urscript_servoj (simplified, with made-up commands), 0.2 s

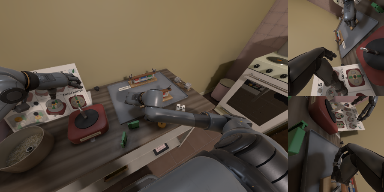R joints 13 57 -37 137 16 -60 10, 515 -143 51, 47 -22 -85, 62 78 14, 3, tips 17 31 107, 25 58 109, 6 43 68, -13 41 61. L joints 39 60 -21 123 67 -67 -25, 600 158 196, 51 10 -86, -31 95 -8, 96, tips 17 13 122, 29 -106 123, 6 -107 125, -18 -107 121. Torso joints 591. Base. Camera 125 -34 509, 65 -30 -70, -41 -91 0
right: servoj([0.2330, 1.0029, -0.6430, 2.3994, 0.2832, -1.0474, 0.1713])
right: rq_move(246)
right: set_thumb([0.017, 0.031, 0.107])
right: set_index([0.025, 0.058, 0.109])
right: set_middle([0.006, 0.043, 0.068])
right: set_ring([-0.013, 0.041, 0.061])
left: servoj([0.6739, 1.0433, -0.3709, 2.1398, 1.1743, -1.1745, -0.4390])
left: rq_move(0)
left: set_thumb([0.017, 0.013, 0.122])
left: set_index([0.029, -0.106, 0.123])
left: set_middle([0.006, -0.107, 0.125])
left: set_ring([-0.018, -0.107, 0.121])
set_torso([0.591])
set_base([0.000, 0.000, 0.0000])

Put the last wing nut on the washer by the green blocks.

right: servoj([0.2524, 1.1748, -0.5014, 2.4219, 0.6124, -0.9120, 0.0090])
right: rq_move(255)
right: set_thumb([0.018, 0.033, 0.107])
right: set_index([0.025, 0.055, 0.108])
right: set_ring([-0.013, 0.042, 0.061])
left: set_index([0.029, -0.106, 0.124])
set_base([0.000, 0.000, -0.0003])
